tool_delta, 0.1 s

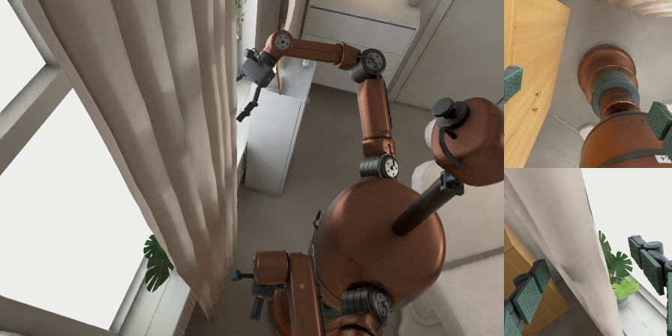R -36 833 743, -60 50 -63, -73 -1 69, 95. L 78 1046 209, 0 100 0, 29 0 96, 138. Camera 2389, 4 85 52, 100 -5 0

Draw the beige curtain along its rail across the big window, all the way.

R468533445495499504491 L499501500500500500500
